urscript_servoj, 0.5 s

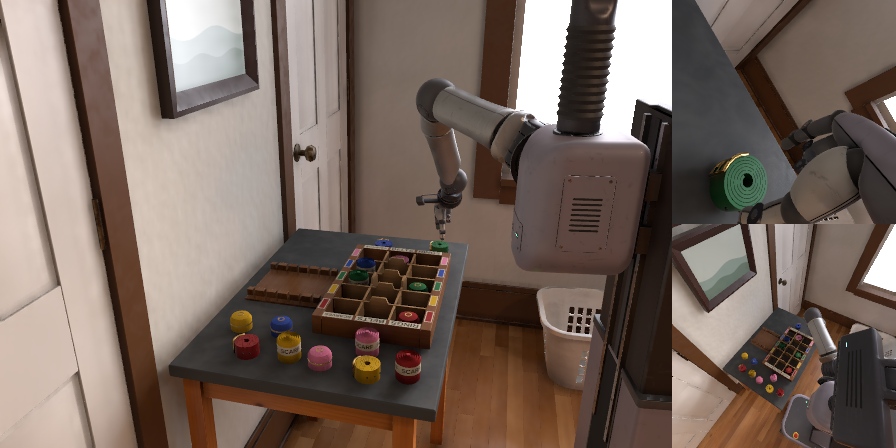R joints 114 42 -50 94 -33 19 71, 223 -632 71, -1 0 -100, 12 -99 0, 43, tips 12 1 104, 13 77 105, 5 37 62, -8 34 55. Torso joints 765. Base. Camera 281 902 679, 14 -92 -36, -99 -15 -2
servoj([1.9925, 0.7397, -0.8685, 1.6344, -0.5800, 0.3292, 1.2337])
rq_move(119)
set_thumb([0.012, 0.001, 0.104])
set_index([0.013, 0.077, 0.105])
set_middle([0.005, 0.037, 0.062])
set_ring([-0.008, 0.034, 0.055])
set_torso([0.765])
set_base([0.000, 0.000, 0.0000])

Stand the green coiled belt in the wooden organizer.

servoj([1.7904, 0.7770, -0.7343, 1.5392, -0.4702, 0.3669, 1.2069])
rq_move(117)
